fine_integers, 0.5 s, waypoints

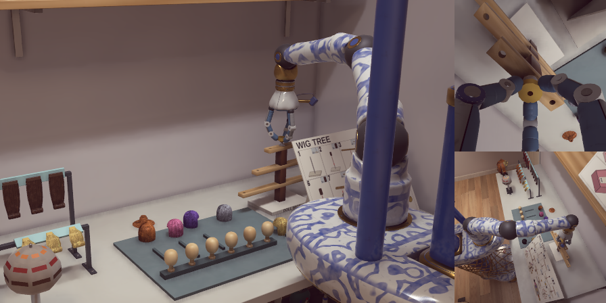R 624 -213 230, 1 0 -100, -39 92 0, 22, tips 0 -18 147, 16 9 147, -17 10 146. Base. Camera -736 963 747, 78 -55 -30, -58 -82 1
62376,-21256,23024,-6163,30734,29,2180,0,-1777,14662,1643,933,14668,-1728,1015,14593,0,0,0

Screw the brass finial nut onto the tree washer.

62457,-21151,22050,-148,31369,-1,713,0,-904,14264,536,303,14160,-660,415,14132,-17,-4,-3
